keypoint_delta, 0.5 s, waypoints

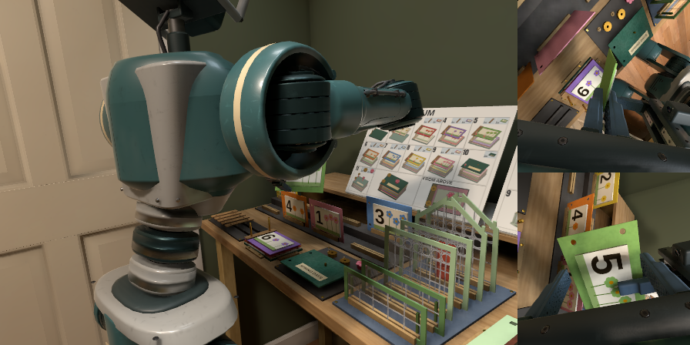R 73 196 941, 36 50 79, 21 -87 45, 94. L 128 188 954, -21 87 -45, -36 -50 -79, 5. Base. Camera 409, -2 20 98, 100 7 0

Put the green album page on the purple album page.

R505509513508465518492531482 L500500500502502504499497496 B500500500
